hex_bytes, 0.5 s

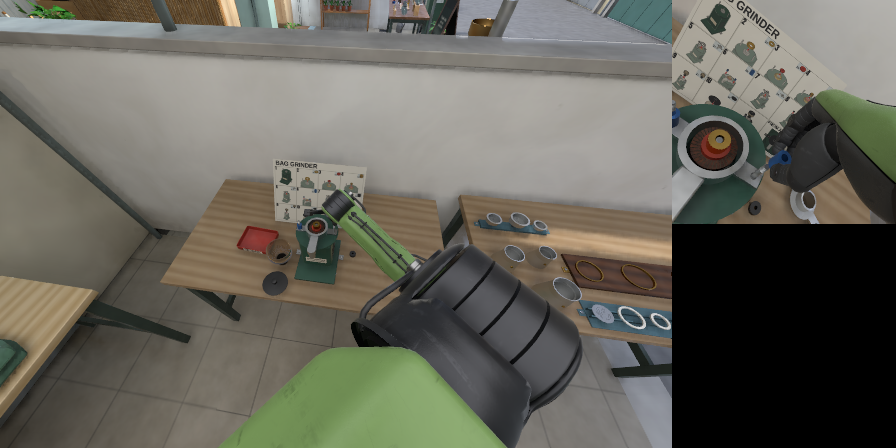R -1 623 483, -1 100 1, 8 0 100, 9, tips 16 35 124, 24 59 125, 6 58 125, -10 42 56. Base. Head -40 53. Camera 893, 0 80 60, 100 0 0

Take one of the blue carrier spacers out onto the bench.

552783AEF8057F98B8FFF800800800800800800800800800800800800800800800800800
